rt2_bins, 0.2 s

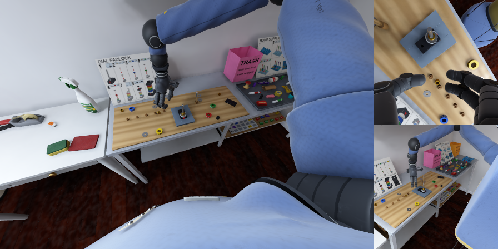R 706 -20 120, -1 0 -100, -81 58 1, 41, tips 0 -33 159, 15 31 160, -15 31 160. Base. Camera 131 -19 638, 59 -13 -79, -21 -98 0

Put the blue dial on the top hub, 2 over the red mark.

0 143 162 119 128 128 128 187 128 128 128 128 128 128 128 128 128 128 128 128
